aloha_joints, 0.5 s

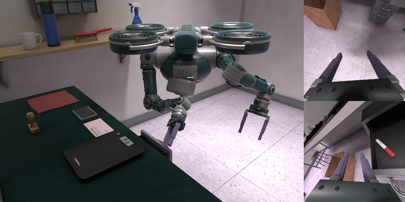R joints 22 -2 -50 96 -43 -84 -71, 455 -61 138, 87 -27 -42, -49 -58 -65, 36. L joints 93 -2 120 125 -65 -93 26, 261 316 89, 41 -30 -86, -47 -88 9, 80. Torso joints 285. Camera 1268 18 715, -90 -15 -42, -15 99 -3
[1.623, -0.041, 2.100, 2.178, -1.137, -1.623, 0.459, 1.00, 0.390, -0.030, -0.876, 1.682, -0.754, -1.457, -1.246, 0.45, 0.285]

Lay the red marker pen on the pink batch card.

[1.623, -0.041, 2.099, 2.178, -1.138, -1.623, 0.459, 1.00, 0.565, 0.103, -0.692, 1.604, -0.338, -1.596, -1.783, 0.45, 0.285]
